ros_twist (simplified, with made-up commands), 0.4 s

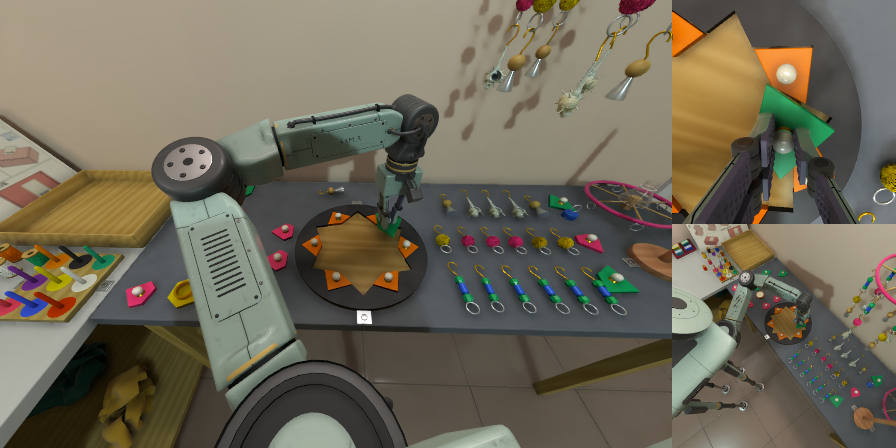R 615 -249 67, 0 1 -100, 2 -100 -1, 16. Base. Head -13 45. Camera 235 -19 462, 69 -16 -70, -23 -97 0

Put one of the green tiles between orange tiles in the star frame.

twist: {linear: {x: -0.009, y: -0.007, z: -0.037}, angular: {x: 0.01, y: -0.01, z: 0.16}}
gripper: {position: 0.000}
cmd_vel: {linear: {x: 0.000, y: 0.000}, angular: {z: 0.000}}
head: {pan: 0.00, tilt: 0.00}
